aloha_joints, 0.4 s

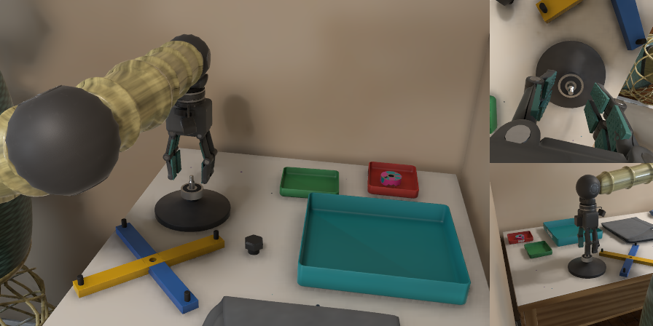R joints 128 49 69 127 115 83 6, 544 -146 100, -1 0 -100, -91 41 0, 57. Torso joints 428. Base. Camera 442 -1163 614, 18 88 -44, 98 -20 1
[2.235, 0.855, 1.213, 2.218, 2.011, 1.455, 0.110, 0.51, 0.428, 0.000, 0.000, 0.000]

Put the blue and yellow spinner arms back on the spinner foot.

[2.253, 0.976, 1.253, 2.245, 2.028, 1.548, -0.140, 0.48, 0.428, 0.000, 0.000, 0.000]
